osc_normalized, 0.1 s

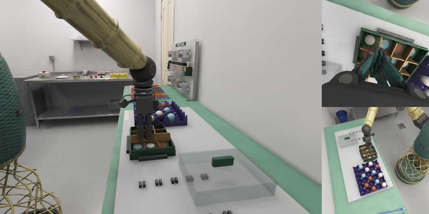R 667 -333 80, -1 0 -100, 20 98 0, 2. Base. Camera 521 -870 355, 35 89 -30, 93 -36 0

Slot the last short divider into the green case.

[-0.005, 0.001, -0.012, 0.000, 0.000, 0.000, 1.00, 0.000, 0.000, 0.000]
